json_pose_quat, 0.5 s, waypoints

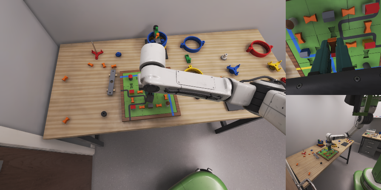R 718 2 85, 0 0 -100, 40 92 0, 15. Base. Head -30 65. Camera 495 165 645, 37 -21 -91, -50 -87 0
{"arm": {"position": [0.718, 0.002, 0.085], "rotation": [0.002, 0.204, 0.979, 0.000], "gripper": 0.015}, "base": [0.000, 0.000, 0.000], "head": [-0.524, 1.135]}

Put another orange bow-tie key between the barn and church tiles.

{"arm": {"position": [0.714, 0.003, 0.052], "rotation": [0.001, 0.208, 0.978, 0.000], "gripper": 0.009}, "head": [-0.525, 1.133]}
